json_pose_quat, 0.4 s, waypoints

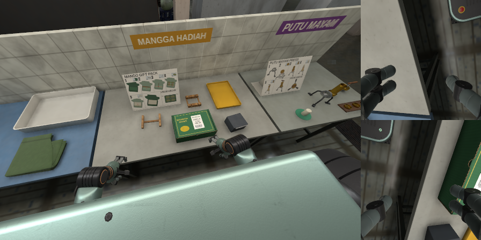R 304 -272 167, 28 0 -96, 92 30 27, 80, tips 0 -49 146, 12 48 147, -12 47 146. L 300 271 167, 29 0 -96, -91 30 -28, 69, tips 0 44 145, 12 -42 146, -12 -42 146. Base. Head -12 58. Camera 118 -14 854, 52 -11 -85, -21 -98 0
{"right": {"position": [0.304, -0.272, 0.167], "rotation": [0.115, 0.587, 0.797, 0.086], "gripper": 0.080, "thumb": [0.000, -0.049, 0.146], "index": [0.012, 0.048, 0.147], "middle": [-0.012, 0.047, 0.146]}, "left": {"position": [0.300, 0.271, 0.167], "rotation": [0.119, -0.586, 0.797, -0.087], "gripper": 0.069, "thumb": [0.000, 0.044, 0.145], "index": [0.012, -0.042, 0.146], "middle": [-0.012, -0.042, 0.146]}, "base": [0.000, 0.000, 0.000], "head": [-0.210, 1.013]}

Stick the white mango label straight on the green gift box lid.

{"done": true}
